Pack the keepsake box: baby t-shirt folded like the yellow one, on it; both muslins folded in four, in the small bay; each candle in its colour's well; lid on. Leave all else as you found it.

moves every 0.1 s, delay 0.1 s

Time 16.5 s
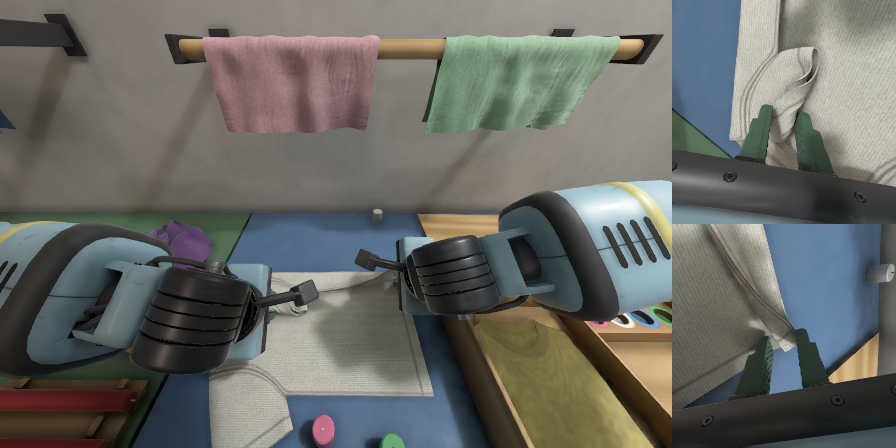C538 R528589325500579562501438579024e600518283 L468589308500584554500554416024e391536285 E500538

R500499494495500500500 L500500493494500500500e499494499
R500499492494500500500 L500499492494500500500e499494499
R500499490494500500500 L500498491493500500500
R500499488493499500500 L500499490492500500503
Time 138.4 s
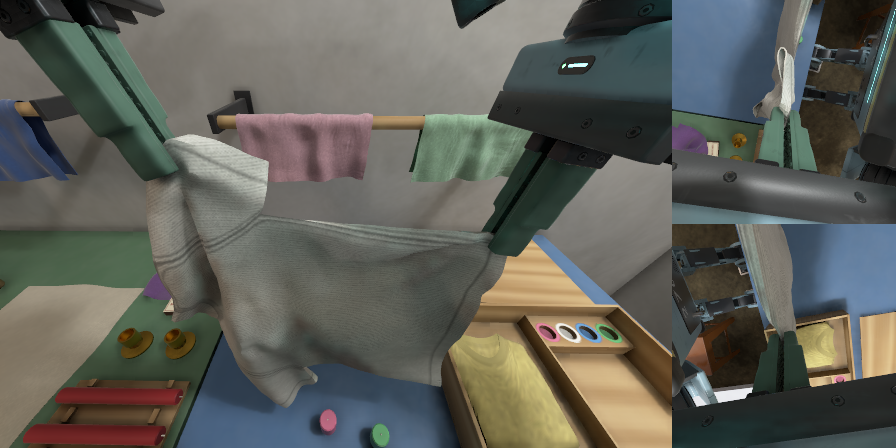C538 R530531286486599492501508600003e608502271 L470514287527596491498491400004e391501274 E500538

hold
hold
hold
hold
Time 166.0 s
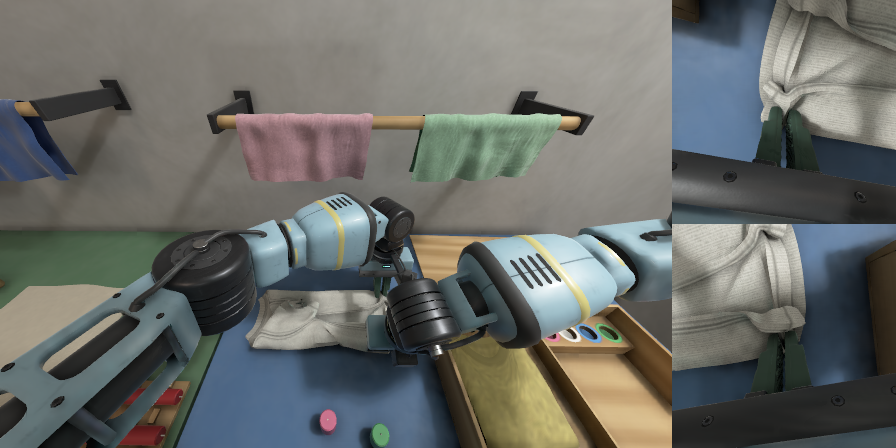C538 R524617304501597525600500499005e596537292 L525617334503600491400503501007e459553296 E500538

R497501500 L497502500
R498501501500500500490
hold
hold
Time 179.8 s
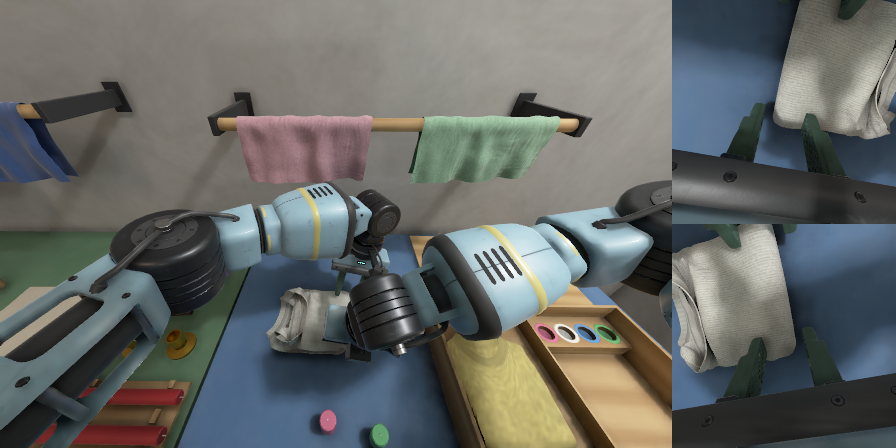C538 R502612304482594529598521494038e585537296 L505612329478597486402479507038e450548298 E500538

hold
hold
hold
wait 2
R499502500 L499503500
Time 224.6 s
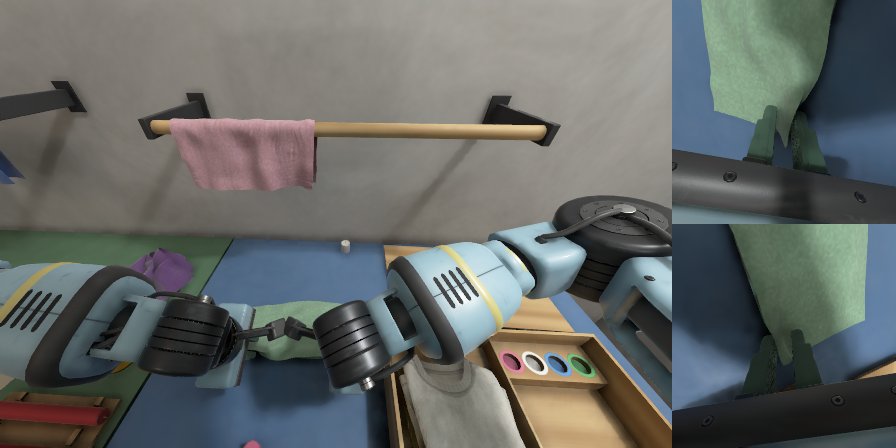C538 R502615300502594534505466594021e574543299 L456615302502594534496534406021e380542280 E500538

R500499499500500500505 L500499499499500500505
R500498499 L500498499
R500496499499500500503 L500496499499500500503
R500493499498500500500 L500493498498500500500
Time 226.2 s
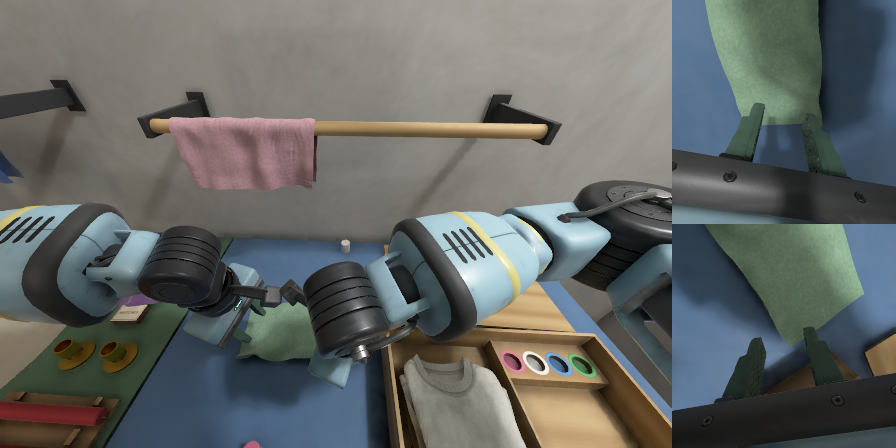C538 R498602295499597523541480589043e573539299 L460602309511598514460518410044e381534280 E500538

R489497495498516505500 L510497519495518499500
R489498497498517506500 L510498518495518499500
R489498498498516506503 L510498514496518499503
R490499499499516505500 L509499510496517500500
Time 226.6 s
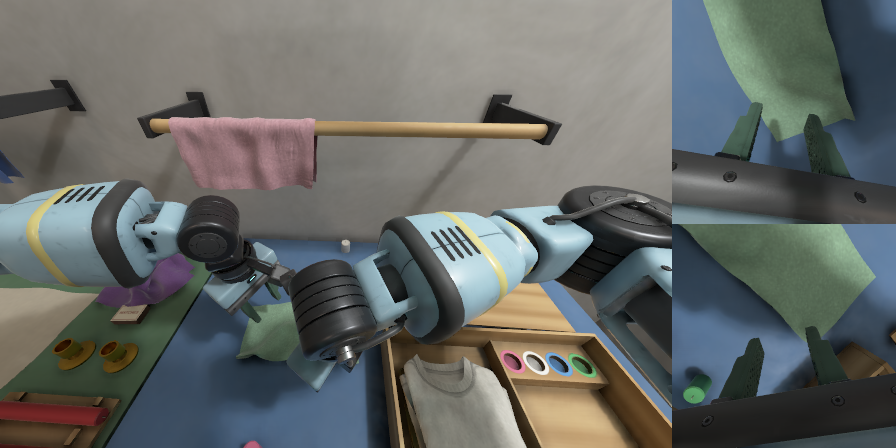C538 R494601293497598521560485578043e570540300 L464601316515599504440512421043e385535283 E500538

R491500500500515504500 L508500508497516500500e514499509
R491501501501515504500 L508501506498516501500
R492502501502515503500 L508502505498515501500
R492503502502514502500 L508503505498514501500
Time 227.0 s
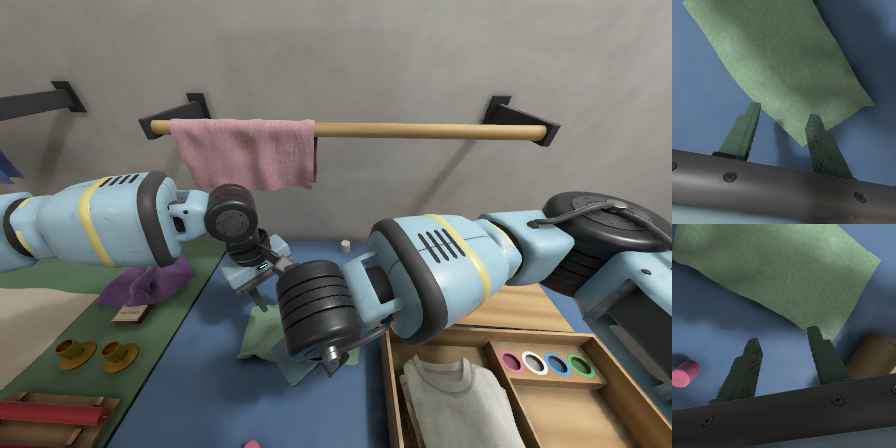C538 R490601293495598521578490562046e567542300 L467601320515599496422509438046e391536287 E500538

R492503503502514503500 L507503505499514502500
R492504503502514503500 L507504504499514502500
R493504503502513503503 L508504503498514501503
R493504504501512502500e492501501 L508504503498513501500
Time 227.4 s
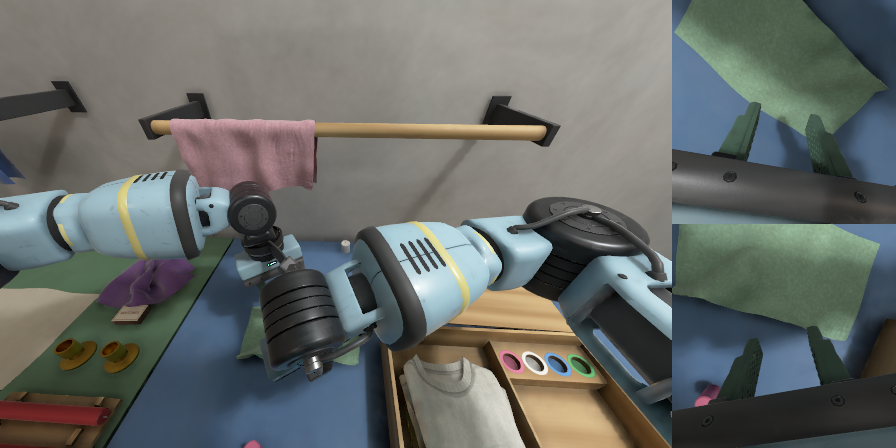C538 R486603295496597525589492544046e563544300 L471602322511599490411506455046e397537291 E500538

R493505505501512502500 L507505503499512501500e515500507
R493505504502512502500 L506505503499512501500e514499506
R493504504502512502500 L507504503499512501500e512503505
R494506505502511502500 L506507502498511501500e512505505
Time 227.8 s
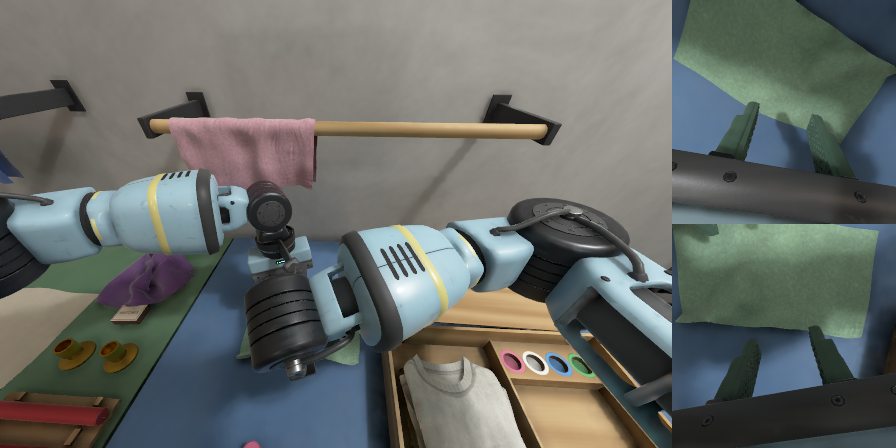C538 R483604296498596529597495524049e557545300 L474604323507599486403503475049e404538294 E500538

R494505505502510503500 L506506502499511501500e513503505
R495505505501510502500 L506505501499510501500
R495506505501510502500 L506506500499509501500
R495506505501509502500 L505506500499509501500
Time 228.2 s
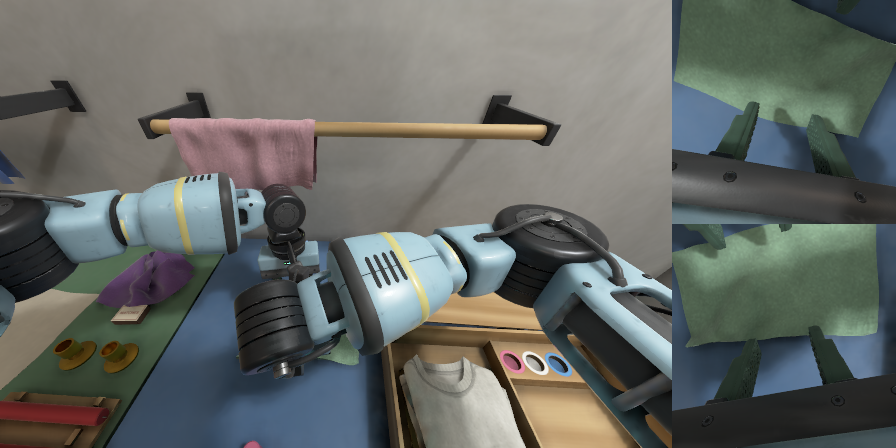C538 R480607299500595531600497509049e554547300 L477607324503598483400501491049e409540296 E500538

R495506505501508502500 L505505501499509501500
R496506505501508501500 L505505500499508501500
R497504503501506501500 L504504500499506501500
hold
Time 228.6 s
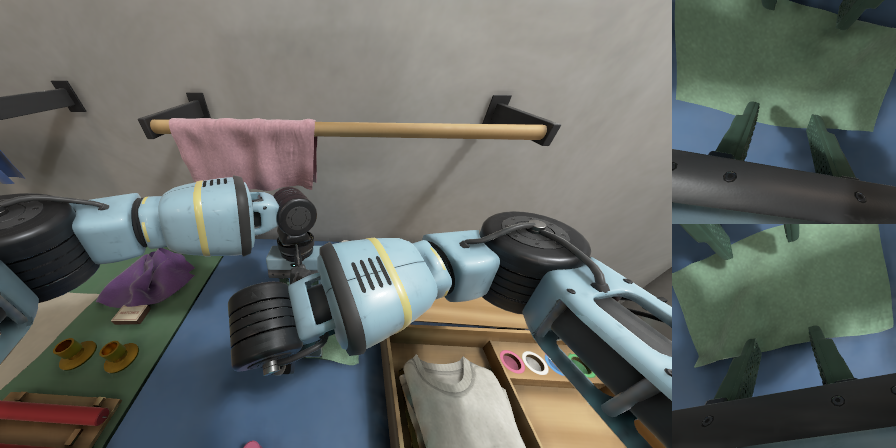C538 R478609300501595532600499498049e552549300 L479609324500598481400500502049e412541297 E500538

L500501500
hold
hold
R500500501
hold
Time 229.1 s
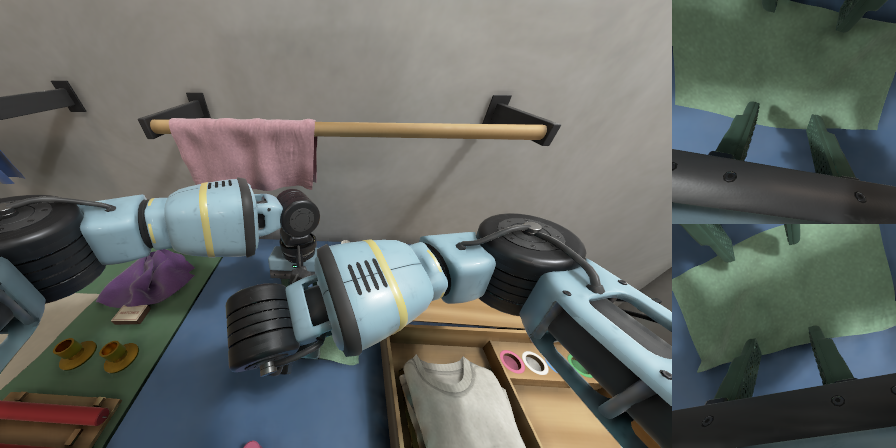C538 R478609301501595532600500495049e552550300 L479610324499598481400500505049e413542297 E500538

R501503500501499500500 L500502498500499500500
R502505500 L500505496500498500500
R503507500501498500500 L500507495499498500500
R502508500501497500503 L500508495499498500503
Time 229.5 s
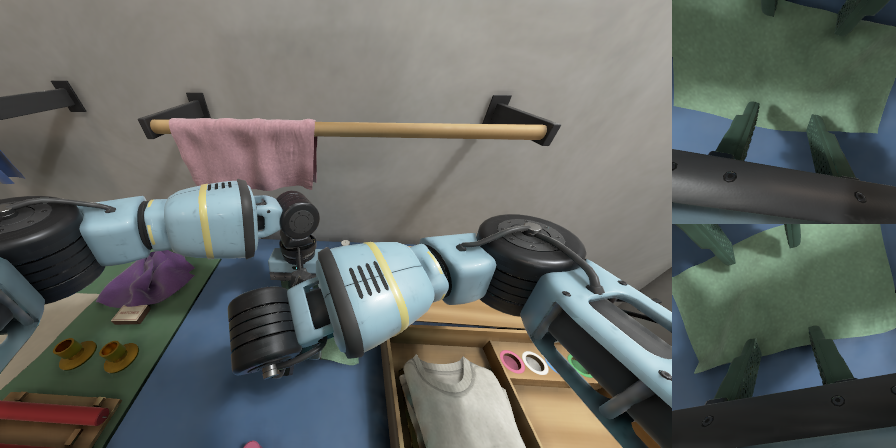C538 R479611301501594533600500496049e553550300 L479611323499598480400500503049e412543297 E500538

R502509500502497500500 L500509495499497500500
R502509500502497500500 L500509497499497500500
R501509500 L500509499
R500509500 L500509500500499500500
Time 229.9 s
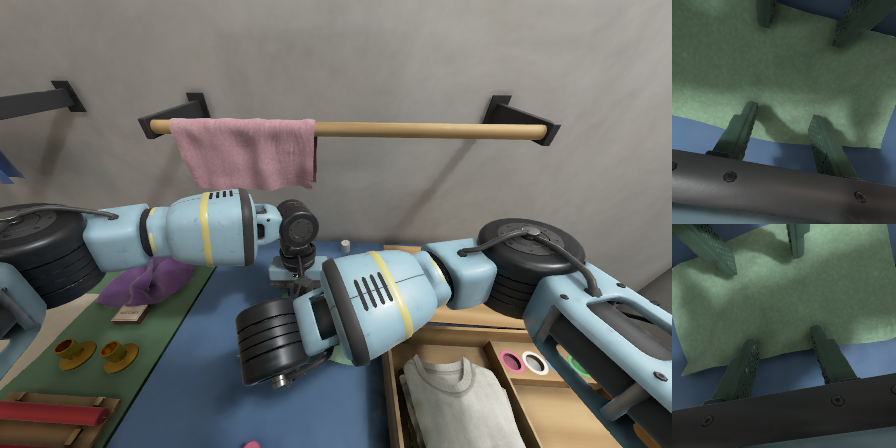C538 R479614301499593536600500501052e554552300 L479614321500598479400500500052e412545297 E500538

R500507500 L500508500
R500505500 L500506500
hold
R500501500500500500497 L500501500500500500497
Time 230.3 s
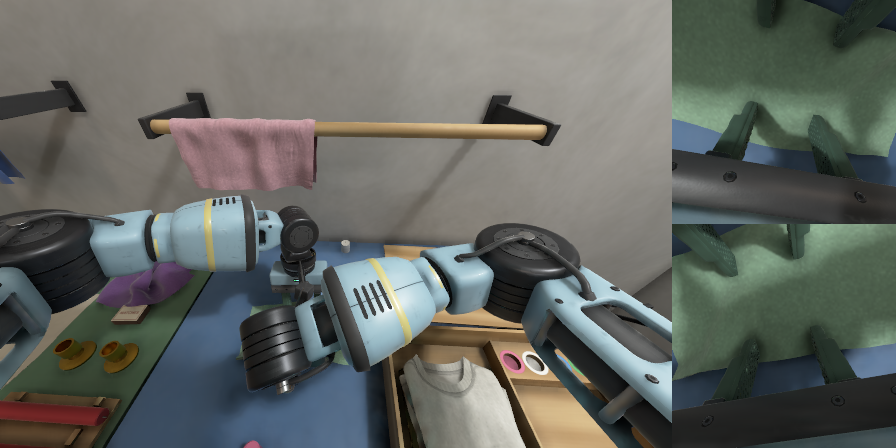C538 R480617301499593536600500501052e554553300 L479618321500598479400500499053e412547297 E500538

hold
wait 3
R500501500 L500502500
R500502500500500500494 L500502500500500500494
hold
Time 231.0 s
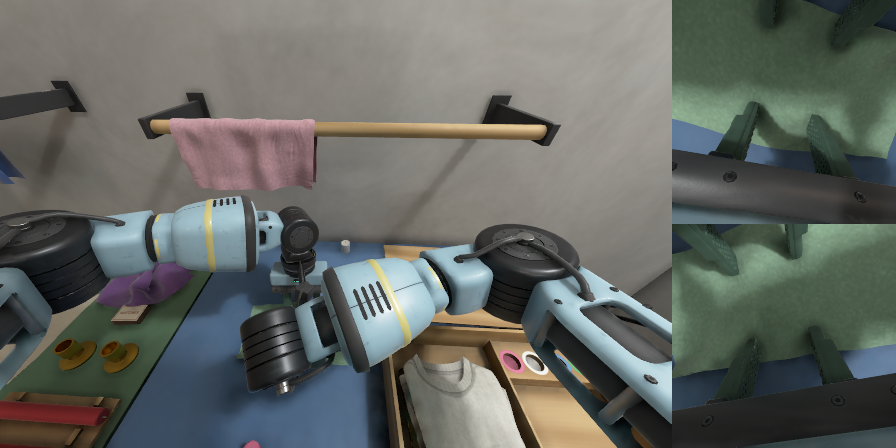C538 R480617301499593536600500501049e554554300 L479618321500598479400500499050e412547297 E500538

L500503500
hold
R500502500500500500494 L500502500500500499494
hold
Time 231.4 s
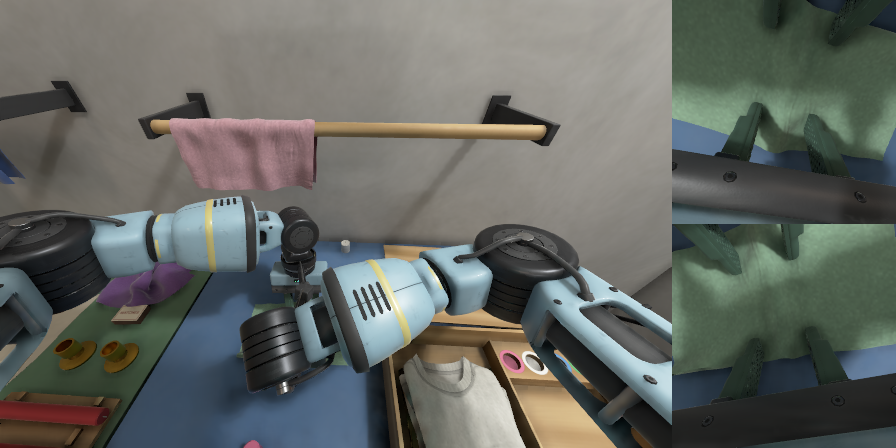C538 R480618301500593536600500501044e553554300 L479618321500598479400500499044e412547297 E500538

hold
hold
R500502500500500500494 L500503500500500500494
hold
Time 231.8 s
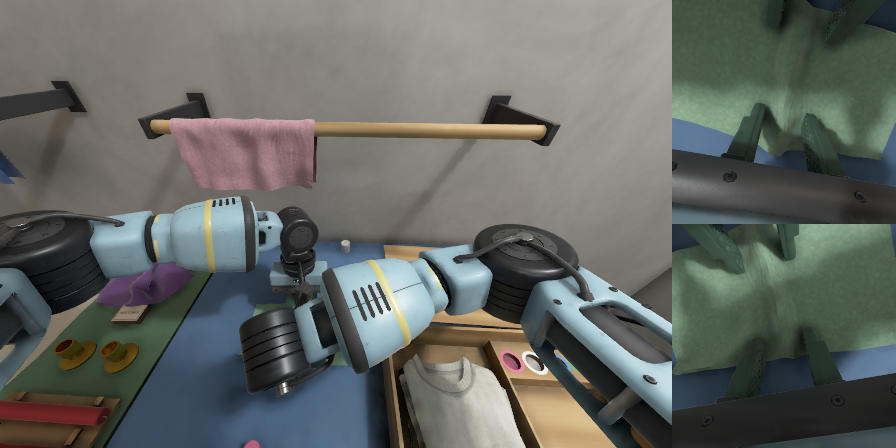C538 R480618301500593536600500501032e553554300 L479618321500598479400500498032e412547297 E500538

hold
hold
R500502500499500500494 L500503500500500500493
hold
hold
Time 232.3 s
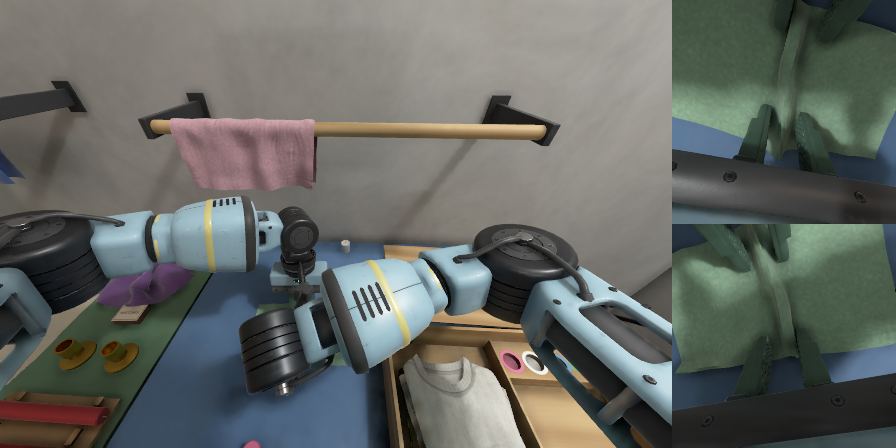C538 R480618301500593536600500501026e553554300 L479618321500598480400500498025e412547297 E500538

hold
R500502500500500500493 L500502500499500499494
hold
hold
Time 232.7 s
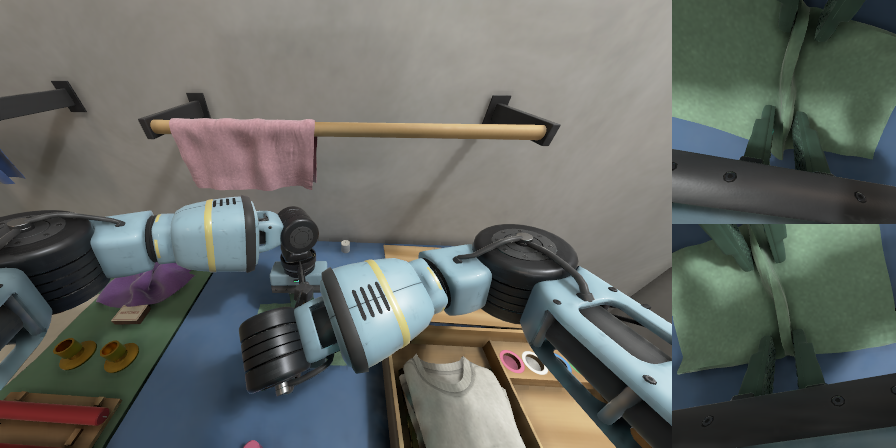C538 R480618301500593536600500501019e553554300 L479618321500598479400500498019e412547297 E500538

L500503500500500500500
R500502500500500500494 L500503500500500500494
hold
hold
R500502501499500500493 L500503500500500500493
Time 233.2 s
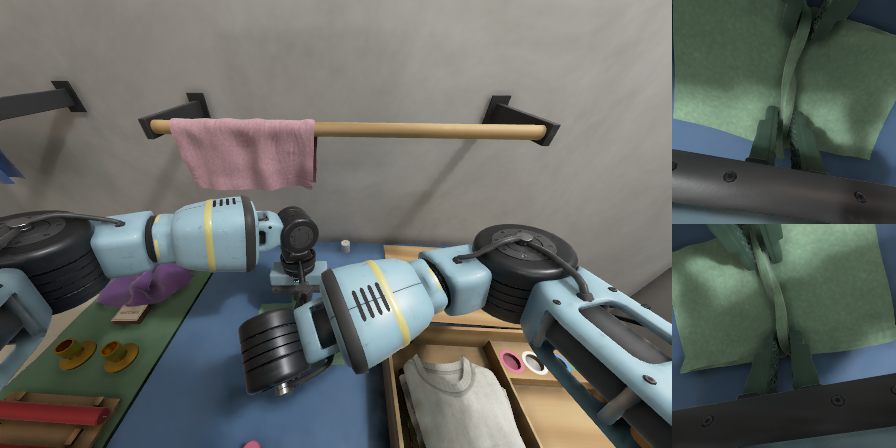C538 R479618301500593536600500501014e553554300 L479618321500598479400500498014e412547297 E500538

R500502501499500500493 L500503500500500500493
L500503500500500500495
hold
hold
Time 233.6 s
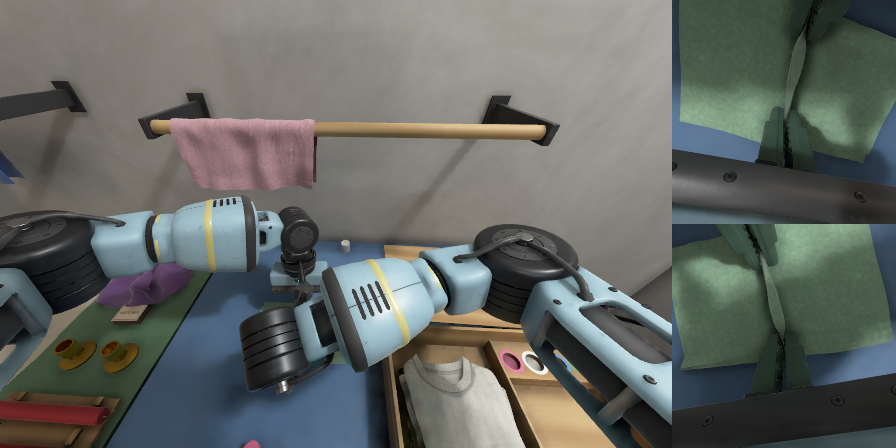C538 R479618301500593536600500501005e553554300 L479618321500598479400500498003e412547297 E500538

hold
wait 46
L499500500499500500510
L500498500498500500519
L501497499496500499500e503498501
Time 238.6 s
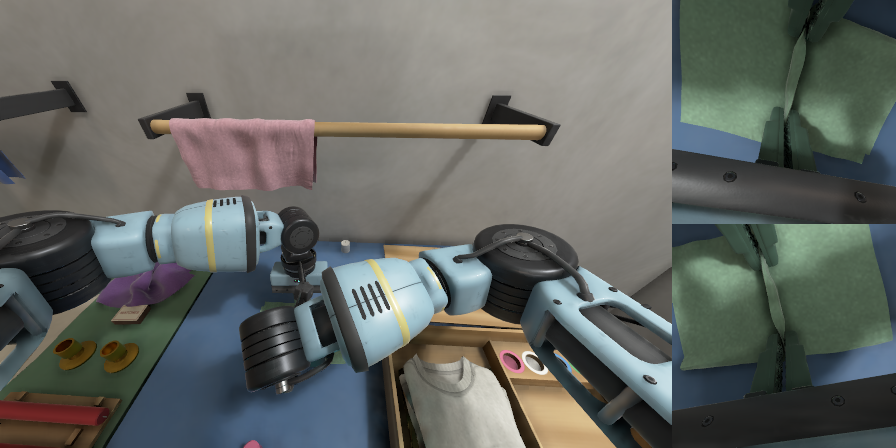C538 R479618301500593536600500501005e553554300 L479617321500598479400500499010e412547297 E500538

L501497496494500499504
L500498494493500500500
L500500493493500500500
L500501493495500500500
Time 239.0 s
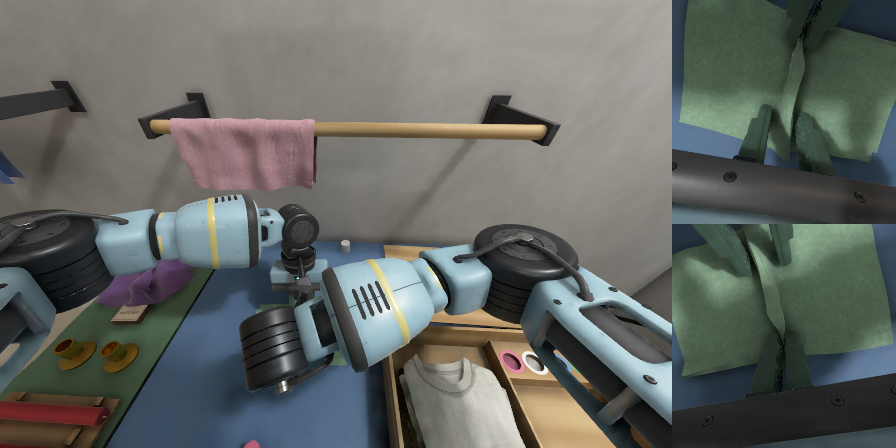C538 R479618301500593536600500501005e553554300 L479616319500595470400500498026e414547297 E500538

L500502494497500500500
L500503496
L499503499499500500500
L499502500
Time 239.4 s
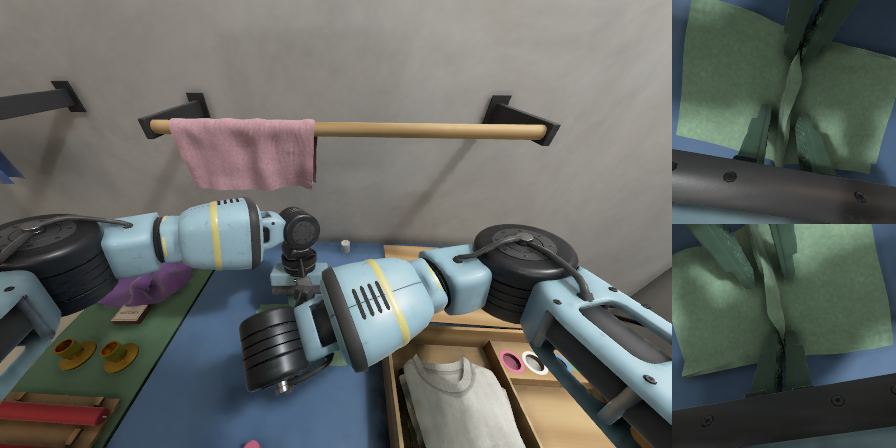C538 R479618301500593536600500501005e553554300 L480617317501594466400500499026e414548297 E500538

hold
L500502500500500500491
hold
hold
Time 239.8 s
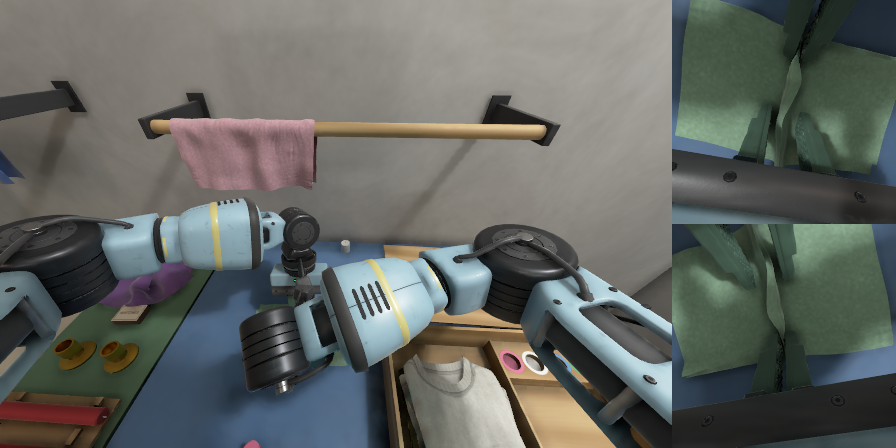C538 R479618301500593536600500501005e553554300 L480617317501594466400500498024e414549297 E500538

hold
L500502500500500500493
hold
L499503500
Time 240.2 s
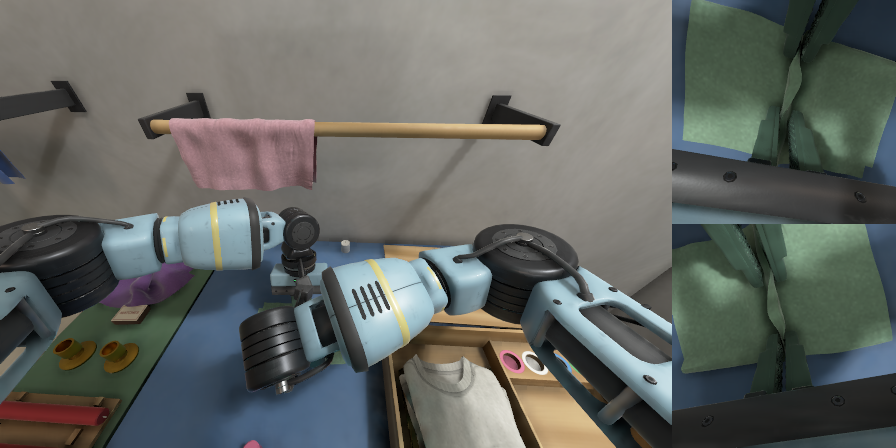C538 R479618301500593536600500501005e553554300 L480617317501594466400501498010e414549297 E500538

hold
L499503500500500501495
L499503500500500501495
L500503500
hold
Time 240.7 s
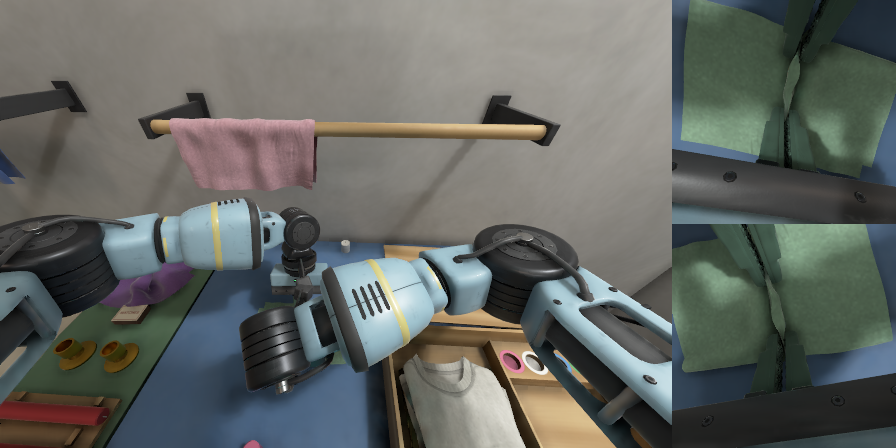C538 R479618301500593536600500501005e553554300 L479617317500594466400500498003e414549298 E500538

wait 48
R500499500 L500499500
R500495500 L500496500
R500492500 L500493500
R500490499 L500491499
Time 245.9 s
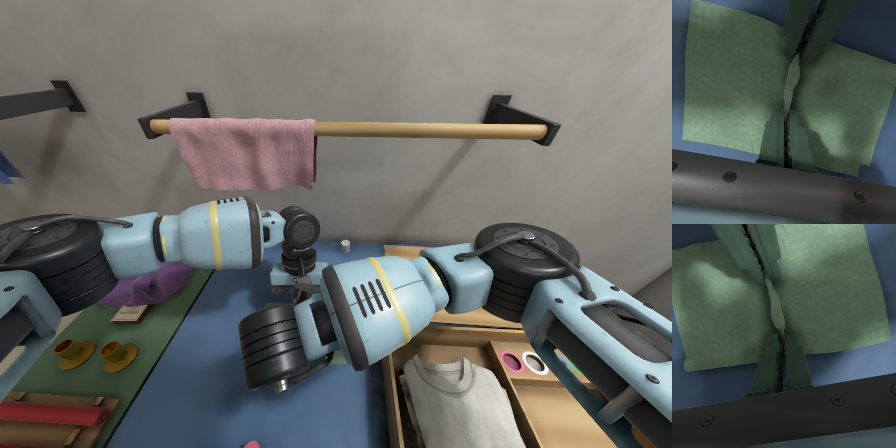C538 R479616301500594535600500501005e553553300 L479616317500594466400500499003e414548297 E500538

R501489499 L500490499
R501489499 L500489499
R501489499500499500500 L501488499e499491500
R500488499 L501487498e499490500
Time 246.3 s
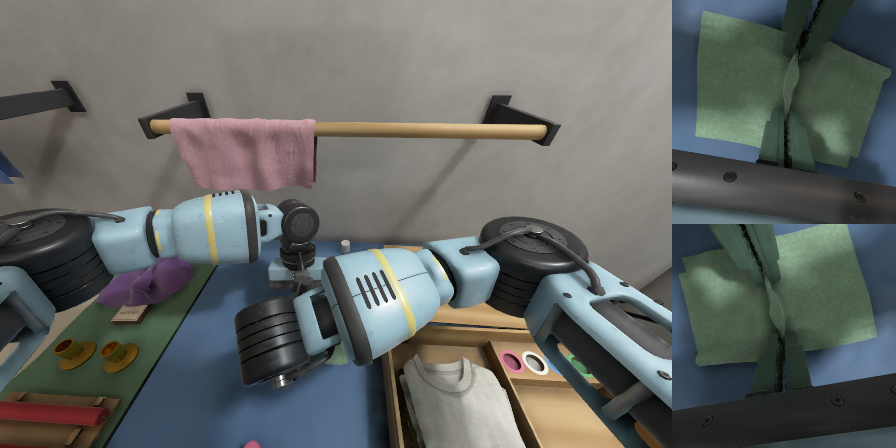C538 R480611300500593535600500502005e554550300 L480611316500594466400500498003e413545297 E500538

R501486498500498500500 L501486498500498500500e497491499
R501485497500497500500 L500485498500496500500
R502484497500496500500 L501485497500496500500
R502483496500496500500 L501483496500496500500
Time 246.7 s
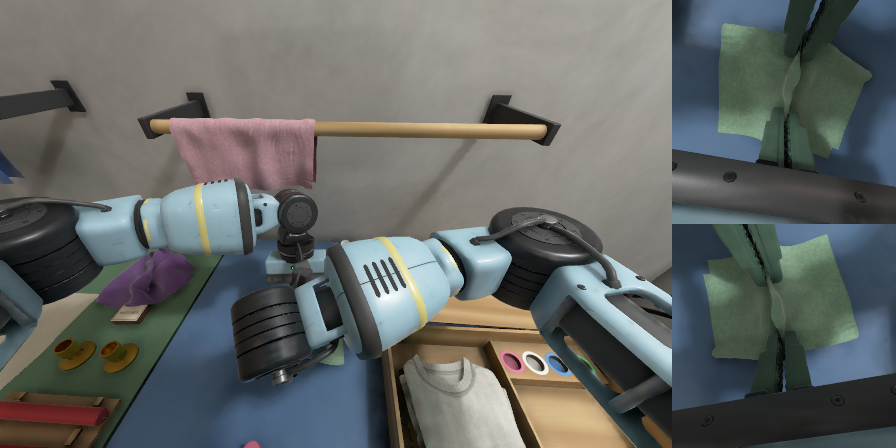C538 R480604299498593536600500506005e555546300 L480604315502594466400500494003e412541297 E500538

R503482494500496500500 L501482495500496500500
R503482494500496500500 L501482494500496500500
R504482494500496500500e505487500 L501481494500496500500
R505482495500495500500e507486500 L501481495500495500500
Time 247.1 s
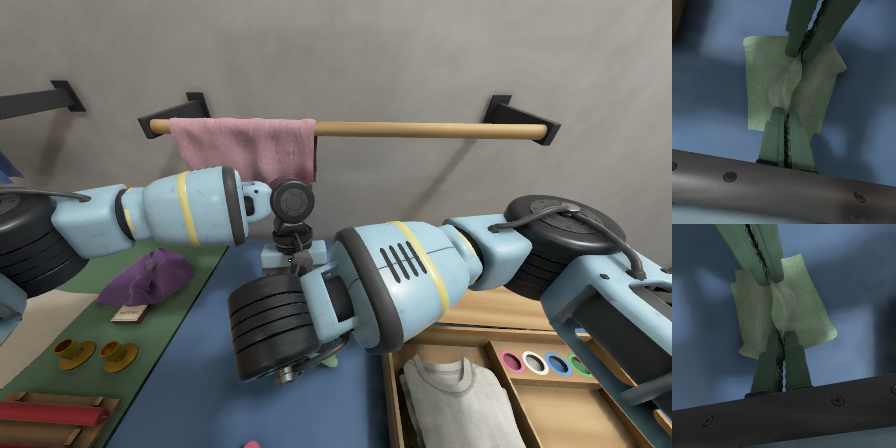C538 R482596297496593536599500512005e558542300 L480596313504594466401500488003e409538296 E500538

R505483495500493500500 L501483494500493499500e494487497
R505483497500491499500 L502483494500491499500e492488496
R507484497500488499500 L502484493500488499500e489492495
R508484497501485499500 L502485493500485498500e488493495
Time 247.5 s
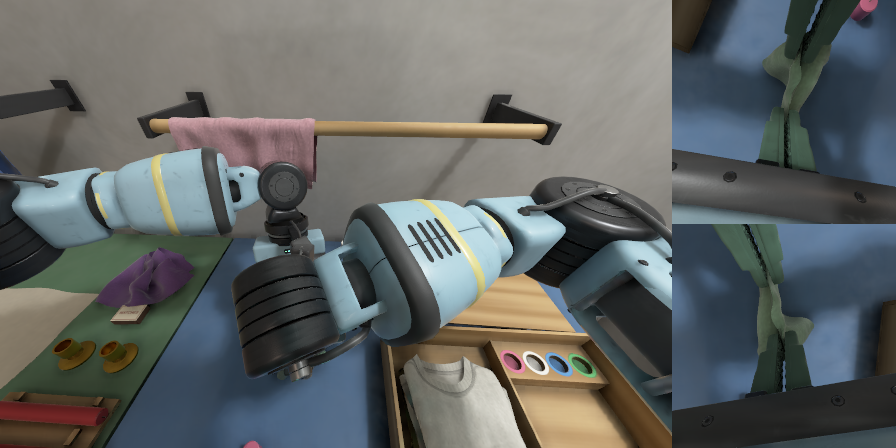C538 R484589295492593535597499525004e562537300 L481589310509594467403501475003e406533294 E500538

R510484497501483498495 L503484493501483498500
R511485497501483498500 L503485492501483498500
R512485498501484498500 L504484492501484498500
R514487498501484498500 L504486492500484498500
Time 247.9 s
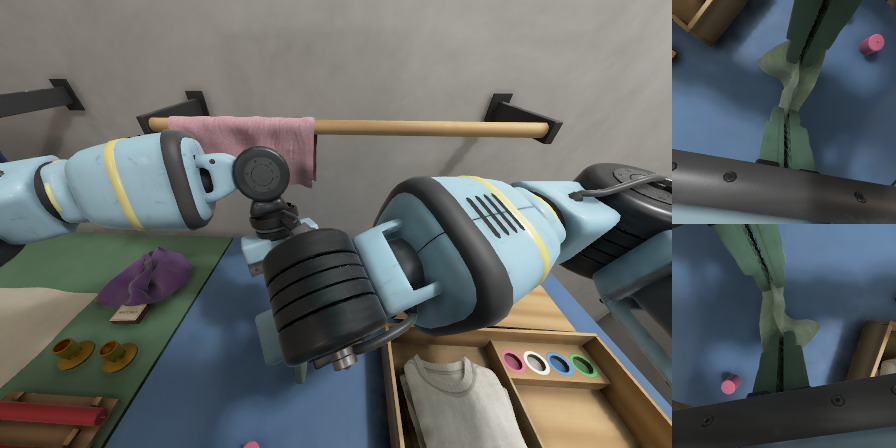C538 R489582294486593534588496548002e570533299 L482582307519594473413504452003e400529291 E500538

R514487498500483498500 L505487494500483498500
R514488499501483498500 L505489495500483498500e490490493
R515490499501482499500 L506490497501483498500e493489494
R516491500501482499500 L507490498501482499500e495490495
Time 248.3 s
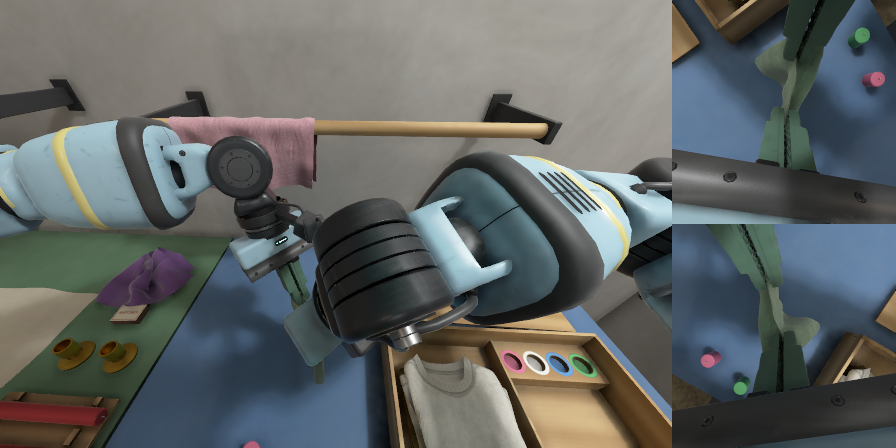C538 R494577294481593531575493566002e578532298 L484578305527594478425506434003e397527289 E500538

R517492502501482499500 L509491499501482499500e498489496
R517492504502482499500 L511492500502482499500
R519492506502481499500 L512492500502481499500
R520493507501481498500 L514493500502481499500
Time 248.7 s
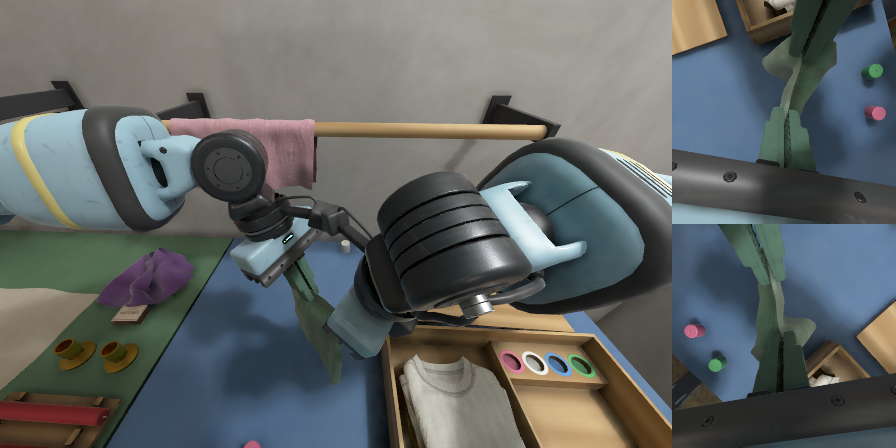C538 R503574295473592526551491586002e593533293 L489574304534594490449509414003e396521287 E500538

R520494509501482498500 L515493500502482499500
R520495510502482499500 L515494500502482499500
R519496511502482499500 L515495500502482499500e512483499
R519496511502482499500e522504487 L516496500502483500500e514481499
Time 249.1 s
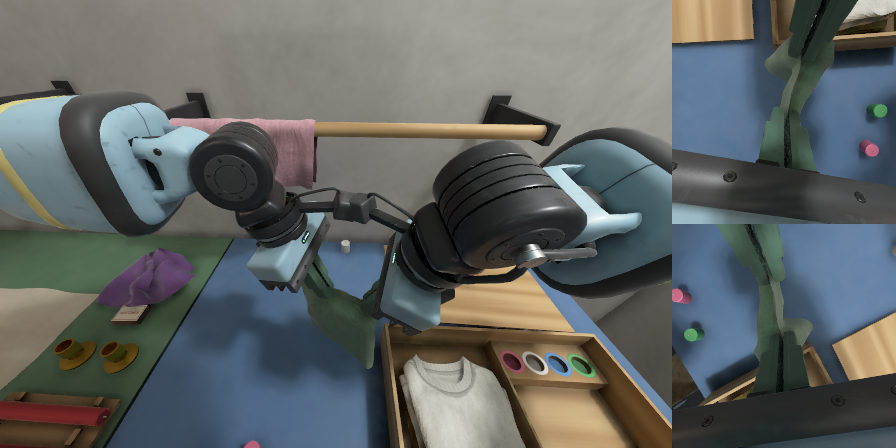C538 R510572299468592521529488595002e602535289 L495572304536593501471512405003e398518287 E500538

R518498510501483499500e519503488 L515497500501483500500e515484500
R516499510501484499500 L515499499501484499500e516486500
R515500509501485500500 L514500500501485499500
R515500509501486500500 L513499501501486500500
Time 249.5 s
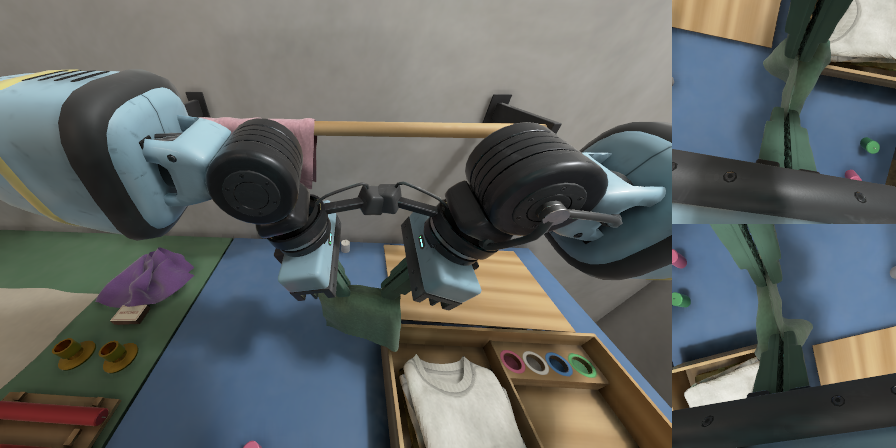C538 R517570303465592514505487599002e610537284 L501570304535593511495514401003e405510287 E500538

R514499510502487500500 L514499502501487500500
R513500510501487500500 L514500502501487500500
R513500510501487500500 L513500503500488500500
R512500509501488499500 L512499503500488500500
